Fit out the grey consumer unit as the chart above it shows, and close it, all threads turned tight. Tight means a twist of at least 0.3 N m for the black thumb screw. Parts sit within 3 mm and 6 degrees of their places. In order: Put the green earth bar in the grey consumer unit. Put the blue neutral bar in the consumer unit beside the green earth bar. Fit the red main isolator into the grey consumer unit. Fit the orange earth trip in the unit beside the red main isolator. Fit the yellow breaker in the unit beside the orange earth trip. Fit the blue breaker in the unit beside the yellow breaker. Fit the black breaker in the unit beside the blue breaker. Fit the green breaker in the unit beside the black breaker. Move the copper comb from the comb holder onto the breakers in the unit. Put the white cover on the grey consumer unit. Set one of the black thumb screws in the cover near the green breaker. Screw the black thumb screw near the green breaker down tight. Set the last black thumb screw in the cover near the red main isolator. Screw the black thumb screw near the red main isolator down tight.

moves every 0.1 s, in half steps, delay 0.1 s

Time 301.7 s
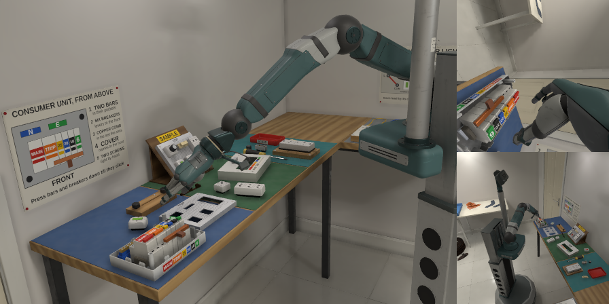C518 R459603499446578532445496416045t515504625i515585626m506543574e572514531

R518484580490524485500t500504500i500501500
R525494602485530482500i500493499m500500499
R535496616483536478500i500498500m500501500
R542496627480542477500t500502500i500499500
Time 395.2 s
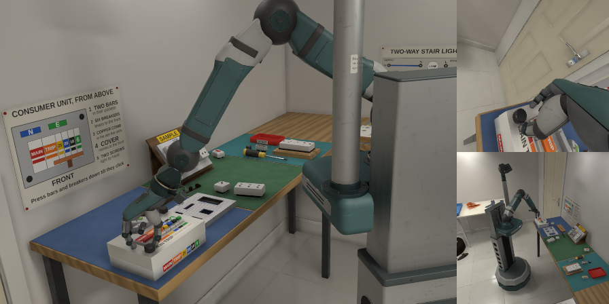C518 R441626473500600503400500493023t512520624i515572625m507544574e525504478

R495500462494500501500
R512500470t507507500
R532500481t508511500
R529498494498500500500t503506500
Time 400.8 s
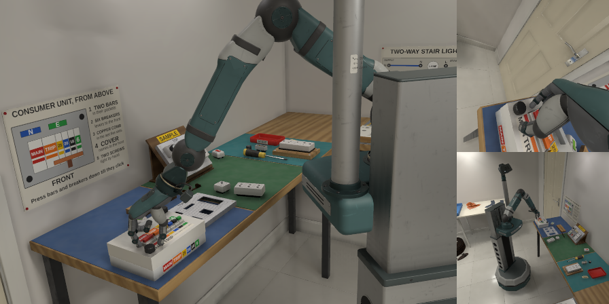C518 R444626476500600504400500493021t515522625i516572626m507544574e526503480

R504502471529456506500
R505502481538446511500
R507502489540446514500
R507504493541448518500
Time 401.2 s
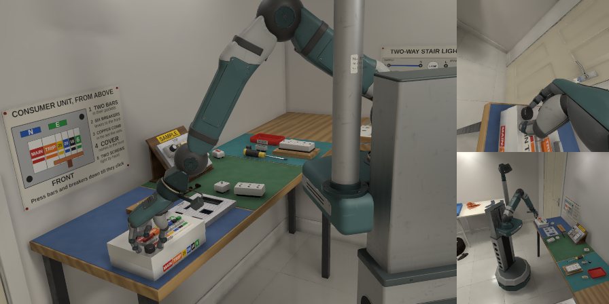C518 R445626471489596524408499461020t516522625i516572626m507544574e526502476

R507504493540454523500t499506500i499493500
R505502495524472515500
R504500497509490505500t500506500i500492500
Rt500505500i501492500
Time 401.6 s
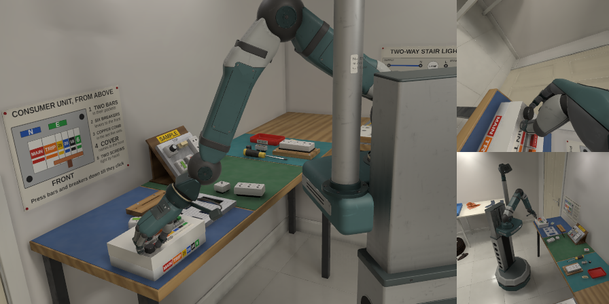C518 R446626470469587539422500437013t515527625i515566626m507544574e526502475

Rt500505500i500497499
Rt501508497i502487496
Rt503528489i506469486m500500498
R500500502t506543477i510454473m500500497
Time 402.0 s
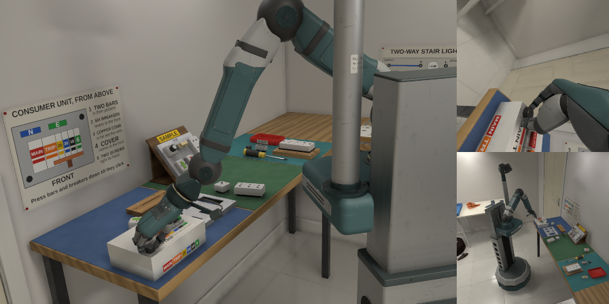C518 R445626470469587539422500437008t515531624i515564626m507544574e526502475

R500500502498504498500t507547472i511451467m500500497
R498498502482520488500m500500497
R495496505467540480500m500500497
R493496505461550479500m500500497
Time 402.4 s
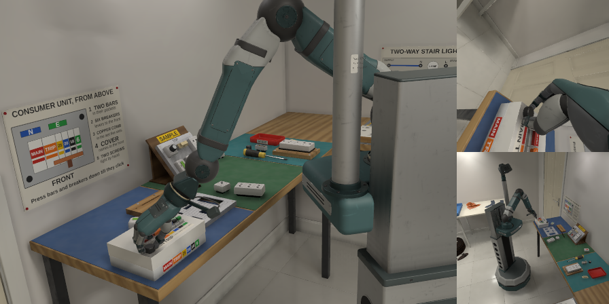C518 R446626471481593531414499450006t515533624i515564626m507544570e526502476

R493496507459554482500m500500497
R493498507458556488500
R495498507458558492500i511450467m500500497
R497498507459558496500
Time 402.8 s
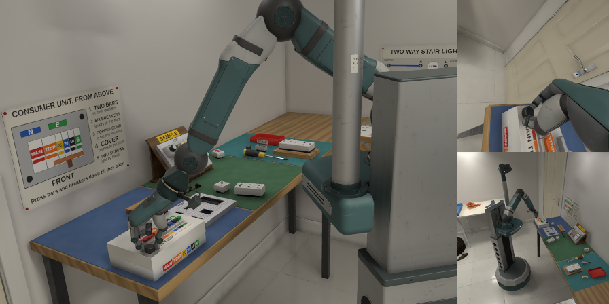C518 R445626471498600509401499483006t513533624i515564625m507544567e526502477

R497498508460558502500m500500497
R499500508458558506500
R501500508457556510500
R503502508456554516500t515544474m500501499
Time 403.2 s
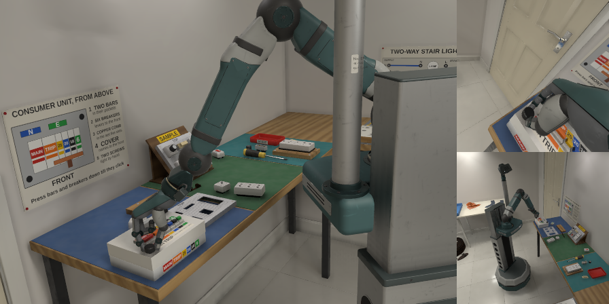C518 R446626471494598479403500525004t508534623i516563625m507544564e526502479

R503502508458548520500
R501502508474530514500t518542474
hold
R496500503
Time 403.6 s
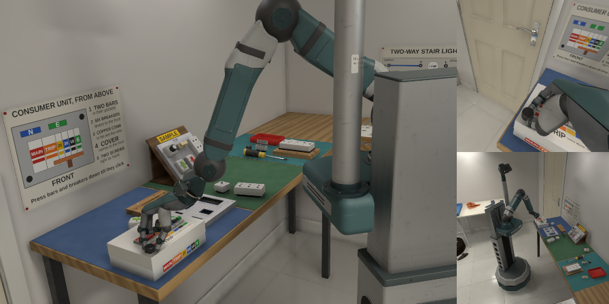C518 R446626472477589461414500551004t508535622i516563625m507545563e526503481

hold
Rt514534484i507461479
Rt505513496i502485495
Rt500499500i500501500
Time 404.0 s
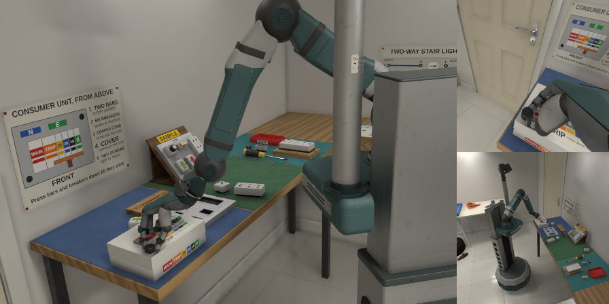C518 R446626472477589461414500551006t509533623i516562625m507545563e526503481

Rt499498499i500504500
Rt500497499i500506500
Rt503491501i499510500m500499505
Rt506490501i499505500m500499506
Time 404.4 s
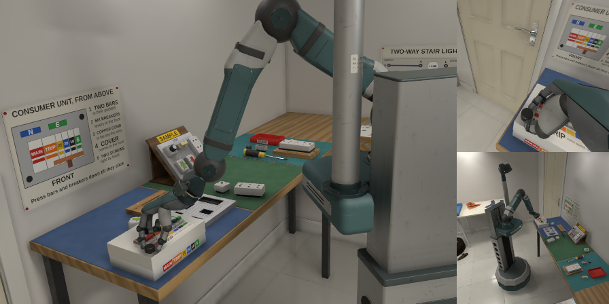C518 R445626472476589461414500551014t509528623i516569625m507545564e525503481

Rt507491502m500500506
R500500498504496497500t504497501m499500506
R497498496521476489500t501501501m499500505
R493496493540452482500
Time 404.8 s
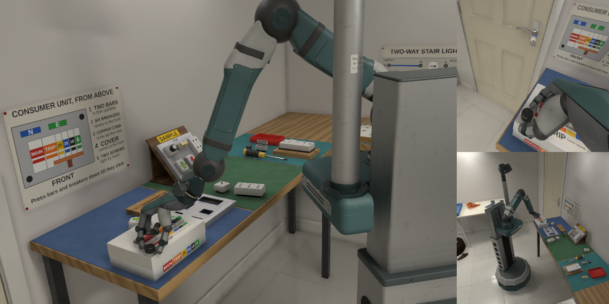C518 R446627472479591463412500548023t515520624i516571625m506544571e525503481

R493496491550438483500t500502500m500500502
R497498492551434487500
R499498492550434495500
R501498490549432501500
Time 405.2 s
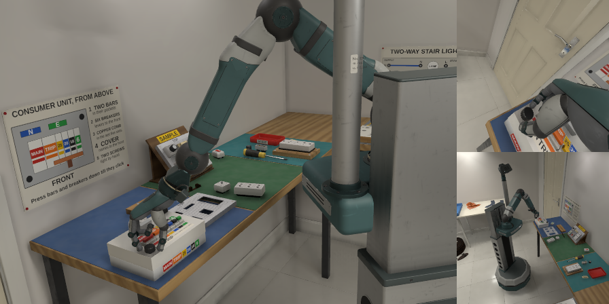C518 R445626472499600494400500504020t515522624i516571625m506544574e526503479

R505500489548432507500
R507502489548434513500
R507504491550436521500
R507504493546442526500t500505500i500495500
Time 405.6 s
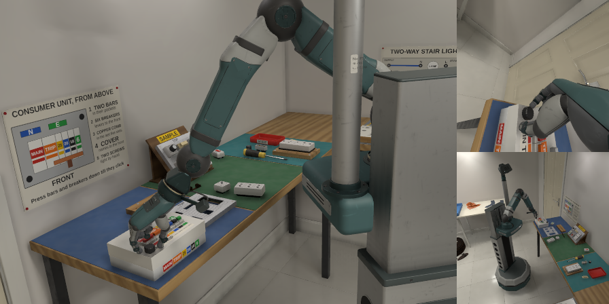C518 R445626471481593531413499450020t515522624i516571625m506544574e526502476

R508502497529466518500
R504500499511488507500t500505500
Rt500504500i500495500
Rt500504500
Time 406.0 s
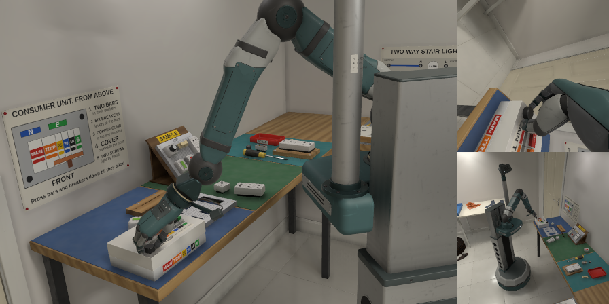C518 R446626471468586539422500437012t515528624i516567626m506544574e526502475

Rt500504500i499500500
Rt500501499i500498499
Rt502519494i503479493m500500499
Rt504536483i507462481m500500497
Rt507547472i510453470
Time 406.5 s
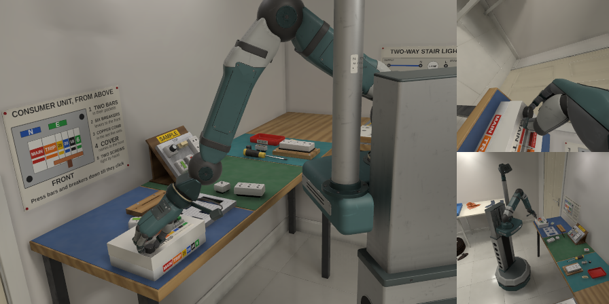C518 R445626471469587539422500437008t515531624i516564625m506544573e526502475

Rm500500497
Rm500500497
Rm500500497
R500498498493508495500t507544473m500500497
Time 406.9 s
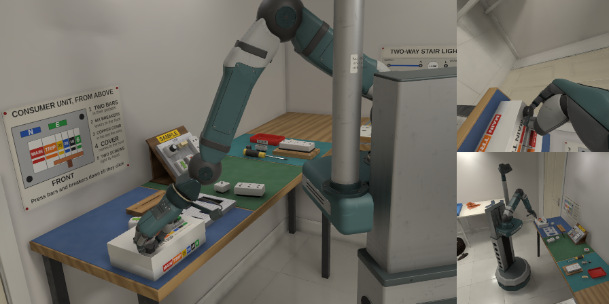C518 R445626471469587539422500437006t515533623i515564625m506544570e526503475

R498498498487514492500
R498498500484518490500m500500497
R498498500484518490500
R496498501484518490500m500500497
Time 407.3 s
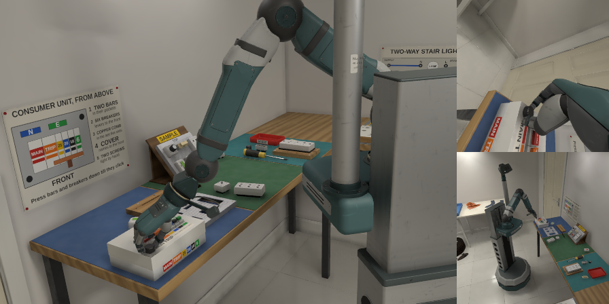C518 R445626471476591535417499444006t514533623i515564625m506544567e526502475

R496498501484518490500
R496498501485520492500
R496498501485520492500m500501499
R496498501485520494500
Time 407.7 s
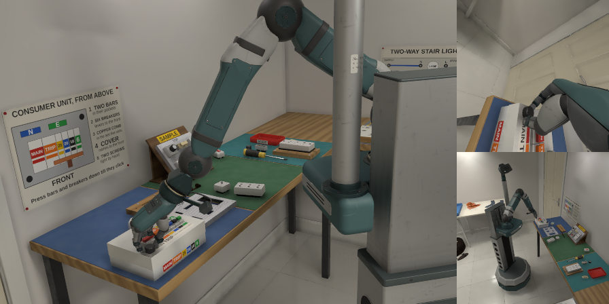C518 R445626471488596526409500458006t513533623i515564625m506544564e526502476

R496498503485520494500
R496498503485520494500
R496498501485522496500
R496498501483522496500
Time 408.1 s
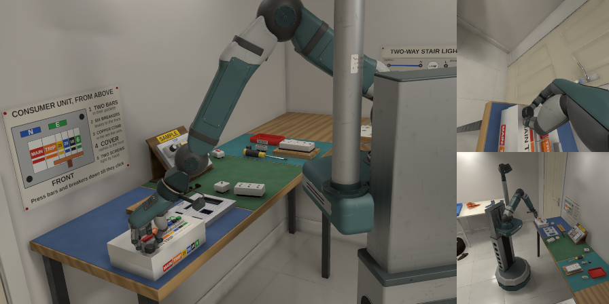C518 R445626471494598518405500470006t513533623i515564625m506545563e526502477

R496498501485520496500
R498498500492512497500
Rt511545473
R498498500498502500500
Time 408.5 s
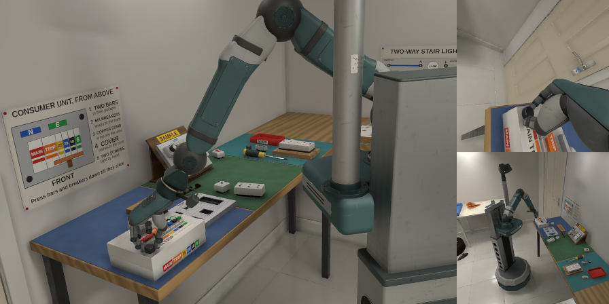C518 R445626471498600509402500483006t512533623i516563625m506545563e526502478

hold
hold
R498498500486522498500
R497498505469542498500
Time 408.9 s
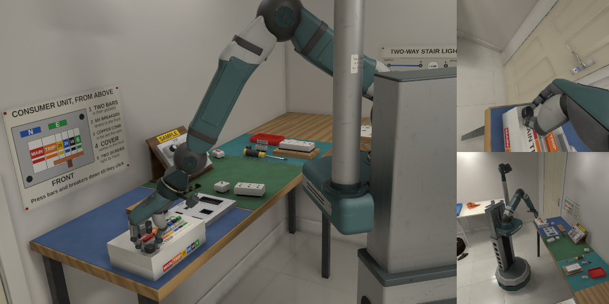C518 R445626471498600509401500483006t513533623i516563625m506545563e526502478

R497500507464550501500
R499500506464550503500
R499500506463550507500
R501502506463548511500
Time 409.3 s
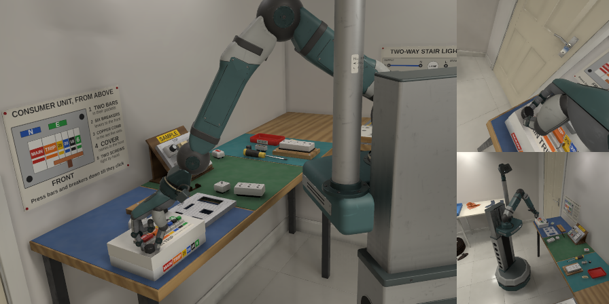C518 R446626472496598483402500520006t512533623i516563625m506545563e526502480

R503502506462546516500t513545472i510455471
R501502506464542517500
R501502504475528512500
hold
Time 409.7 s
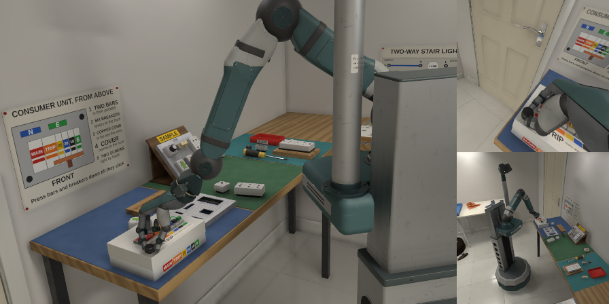C518 R446626472478590462413500549005t510534623i516563625m506545563e526503481

R494500501t515543473
hold
Rt512534483i508464481
Rt504513496i502487496
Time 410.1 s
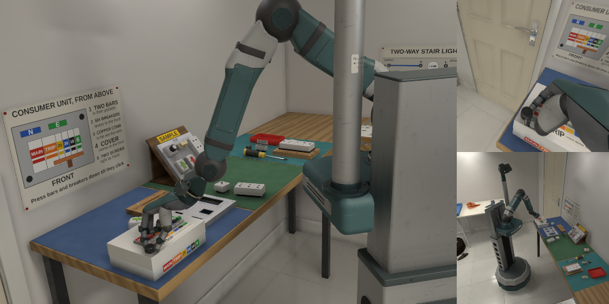C518 R446626472477589461414500551004t511534623i515562624m506545563e526503481

Rt499499500i500502500
Rt500498499i500504500
Rt501497499i500506500
Rt504491501i500510501m500498503
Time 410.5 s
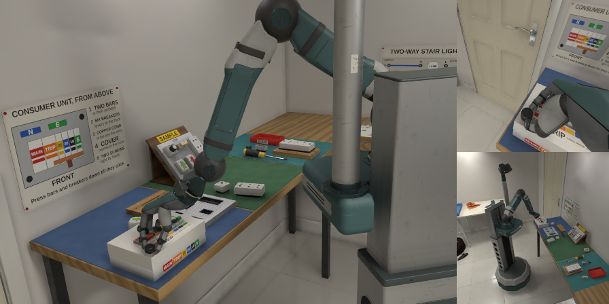C518 R446626472477589461414500551011t509529622i515566625m506545563e525503481

Rt506490502i500506501m500498507
Rt507491502i500502501m500499509
R500500500504496499500t503498501i500499500
R497498496523476491500t500502500m500501504
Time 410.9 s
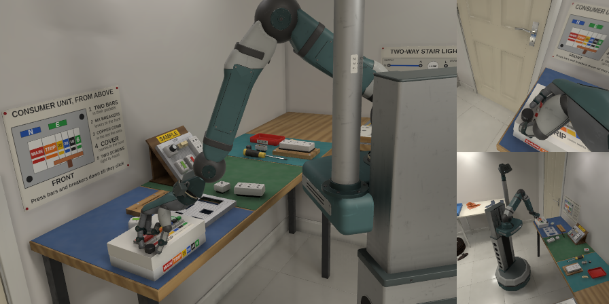C518 R445626472477589461414500551023t516520625i515572626m506543572e525503481

R493496493542452482500
R493496491550440481500
R497498490551434487500m500500501
R501498490550432495500
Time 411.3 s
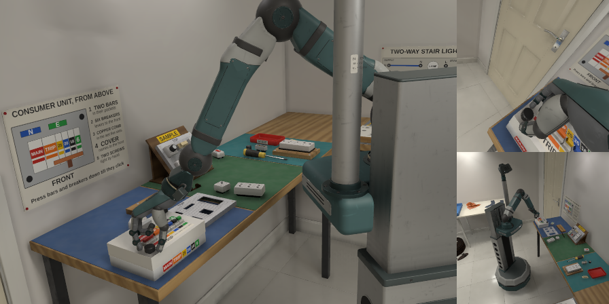C518 R445626471497599485401499517020t515522624i515571625m506544573e526503479

R503498490549432501500
R503500492548434507500
R505502491548434513500
R507504491550436521500
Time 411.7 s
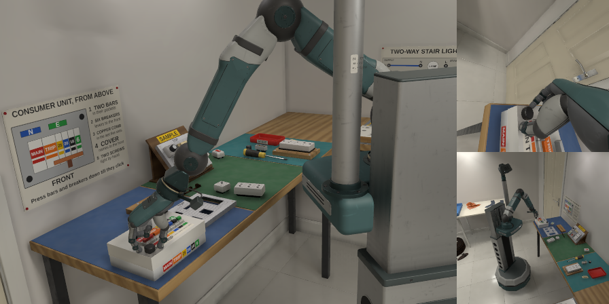C518 R445626471489597524408499461020t515522624i515571625m506544574e526502476

R509504493546442526500t500504500i500495500
R508502497529466518500
R504500497511488507500t500504500i500495500
Rt500504500i500495500
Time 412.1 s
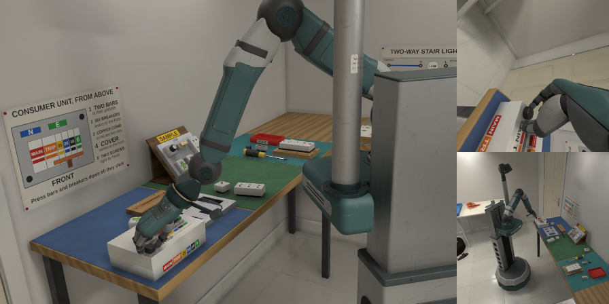C518 R446626471468586539422500437014t515526624i515567626m506544574e526502475

R500500500t500504500i500495500
Rt500504500i500499500
Rt500501500
Rt501517495i503479493m500500499
Rt504535484i507462481m500500497
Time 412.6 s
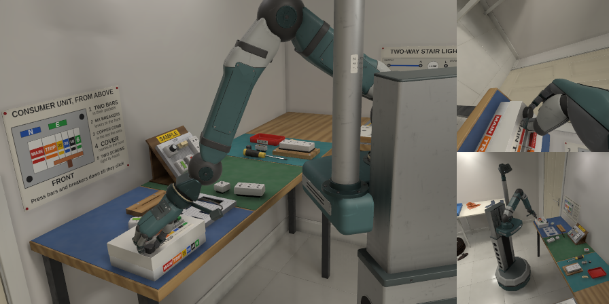C518 R446626470469587539422500437009t515530624i515565626m506544574e526502475

Rt507546472i511452468
Ri511454469m500500497
Rt507546473i511453469m500500497
R500500500498502500500t506544474m500500497
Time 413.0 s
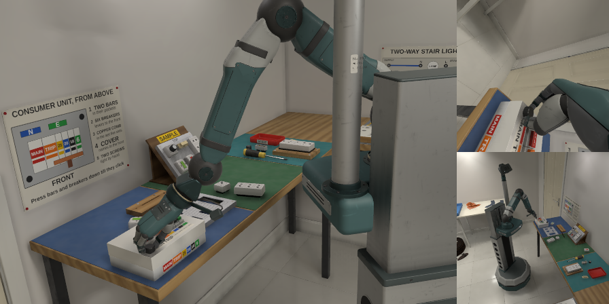C518 R446626471469587539422500437006t516533623i515564625m507544570e526503475

R498498500493508495500m500500497
R496498501489514492500
R496498503486516490500m500500497
R496498503484518490500
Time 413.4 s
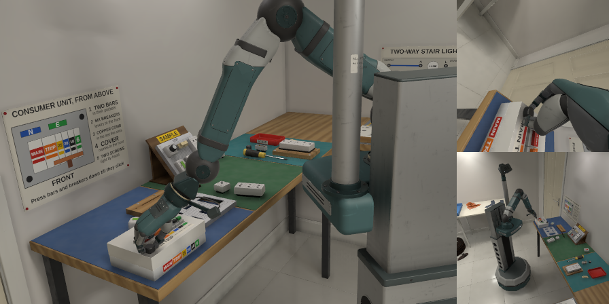C518 R446626471476591535417500444006t514532624i515564625m507544567e526502475

R496498503484520490500t508544473m500500497
R496498503485520492500
R497498505485520492500
R497498505485520492500t510545473m500501499
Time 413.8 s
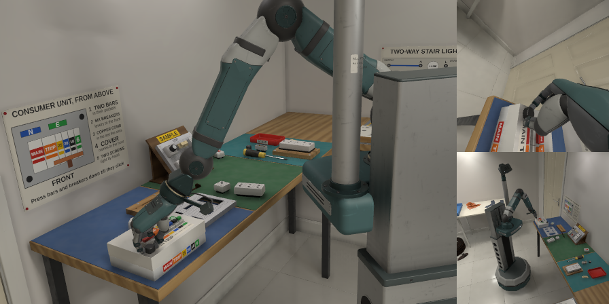C518 R446626470485595528411500455007t512532623i515564625m507544564e526502476

R497498505485520494500
R497498507485520494500
R497498507485520494500
R499498504485520496500t512543475i510455473m500500499
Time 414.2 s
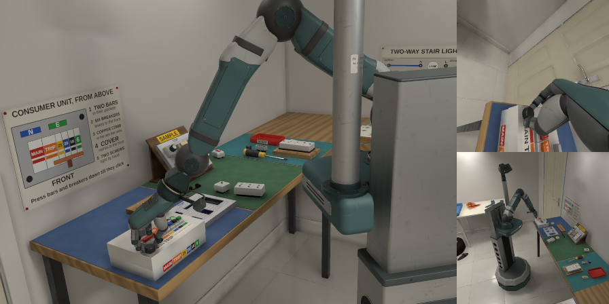C518 R445626471493598519405500469007t511532623i516563625m507545563e526502477

R499498504485520496500
R499498504485520496500t513545473i510454471
R498498502492512497500t514545473
hold
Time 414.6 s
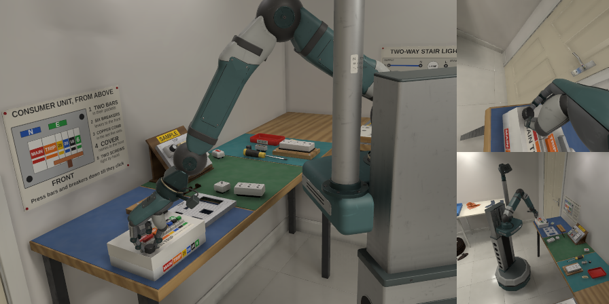C518 R445626471498600509402500483006t509533623i516563625m507545562e526503477

hold
R499498504486522498500
R499498508469542498500t516545472
R499498508466550501500
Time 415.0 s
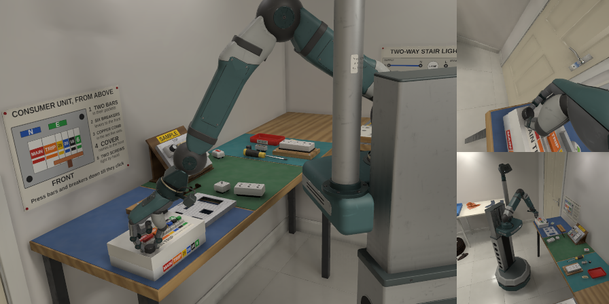C518 R445626471499600498400499498006t509533623i516563625m507545562e526503478

R501500508464550503500
R501500508465550507500
R501500508463548509500
R503502508462546514500
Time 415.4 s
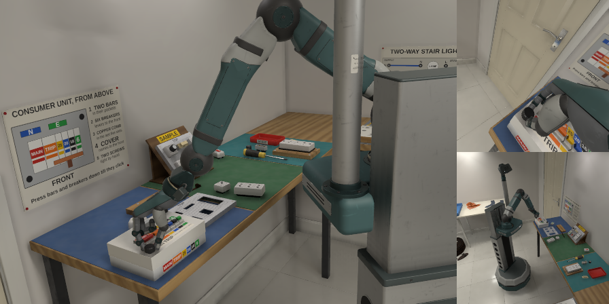C518 R446626471490596474406500533004t507535622i517563625m507545562e526502480

R503502508464542517500t521543473i510454470
R503502508477526511500
R499502506491510505500
hold
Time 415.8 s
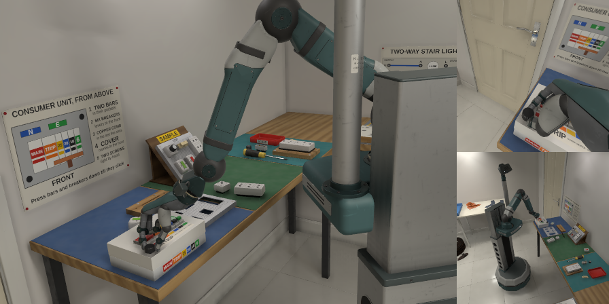C518 R446626471477589461414500551003t506535622i517563625m507545562e526503480

hold
R496500501t518534483i507463480
Rt504512496i502488496
Rt497499500i501503501
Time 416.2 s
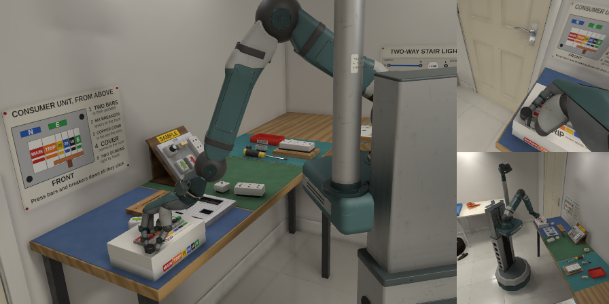C518 R446626472477589461414500551003t510535622i516561624m507545562e526503481

Rt497498499i501505500
Rt499497499i501507500
Rt504490501i500510500m500499505
Rt509488503i499506501m500500507
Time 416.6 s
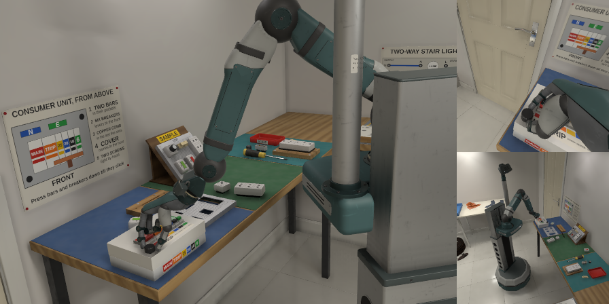C518 R445626472476589461414500551010t506531621i517567625m507545562e525503481

Rt511489503i499502501m499501507
R500500500504496497500t506496501m499500506
R497498496523476489500t501501500m500499505
R493496495542452482500m500500502
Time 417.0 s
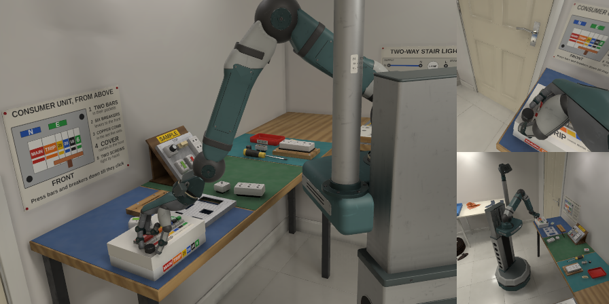C518 R446627472479591463412500548023t516520624i516572626m506544571e525503480

R495496493550440483500t499502500m500500502
R497498490551434487500
R499498490550432495500
R501500490549432501500
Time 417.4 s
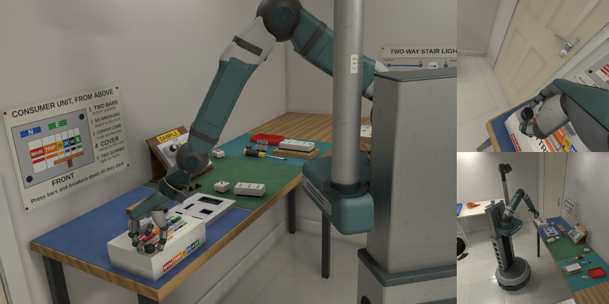C518 R445626471499600499400499498020t515522624i516572626m506544574e526503478

R503500490548434507500
R505502491548434513500
R509502491550436521500
R509504493546442526500t500504500i499494499
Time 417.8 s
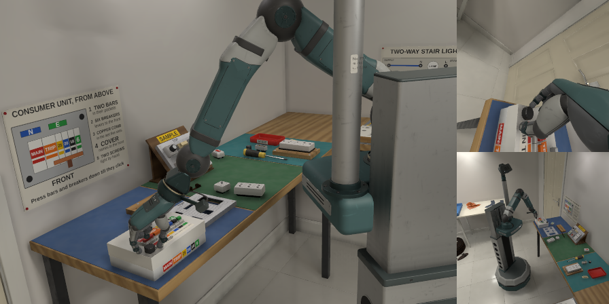C518 R445626471486595528411500455020t515522624i516572626m506544574e526502476

R507502495529466518500
R504502497511488507500t500504500i500494500
R500500500t500504500i500496500
Rt500504500i500501500
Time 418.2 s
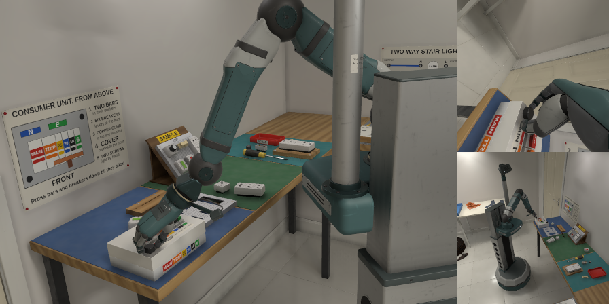C518 R446626470468586539422500437013t515526624i515566626m506544574e526502475

Rt500504500i500501500
Rt500504500
Rt500508498i501490498
Rt503527490i505471489m500500497
Rt506542477i509458476
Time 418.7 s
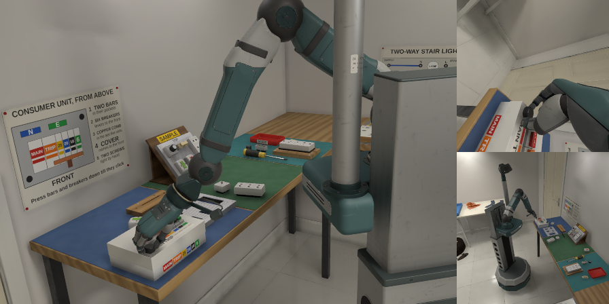C518 R446626470469587539422500437009t515531624i515565625m506544574e526502475

Rt507546472i510455471m500500497
Rt507547471i510455471m500500497
Rt507546472m500500497
R498498500493508495500m500500497
R496498501487514492500m500500497
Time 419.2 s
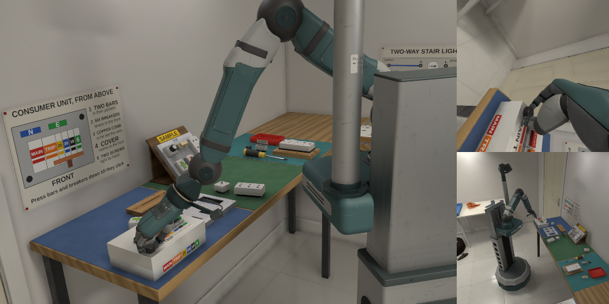C518 R446627471469587539422500438006t515533624i515564625m506544569e526502475

R496498503484518490500
R496498503484518490500i510454471m500500497
R496498503484518490500
R496498501485518492500m500500497
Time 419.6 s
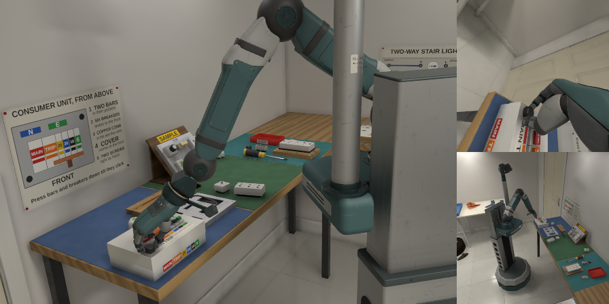C518 R445627471479592533415500447006t514533624i515564625m506544566e526502476

R496498503485520492500
R496496503485520492500
R496496503485520494500
R496496503485520494500
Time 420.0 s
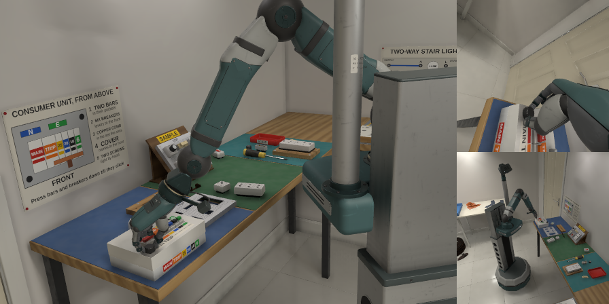C518 R445627471490597524408500461006t511533623i516563625m506544563e526502476

R497496505485522494500t513546472m500501500
R497496505485522496500
R497498505485520496500
R499498504485520496500
